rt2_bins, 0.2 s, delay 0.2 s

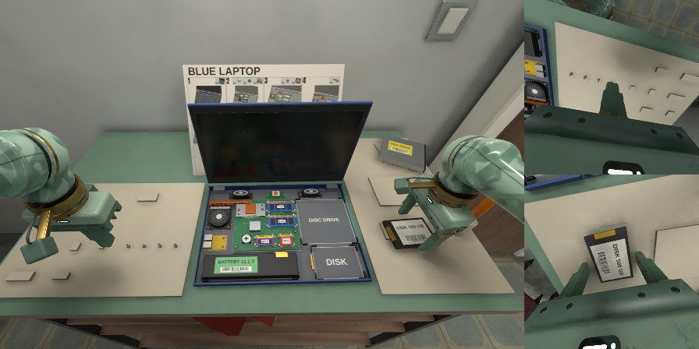R 413 -352 43, 0 0 -100, 100 7 0, 82. L 360 294 103, 0 0 -100, -1 100 0, 0. Base. Head -1 47. Camera 151 -1 509, 68 -1 -73, -1 -100 0

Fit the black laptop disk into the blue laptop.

0 127 129 125 128 128 128 66 128 128 128 128 128 128 255 128 128 128 128 128
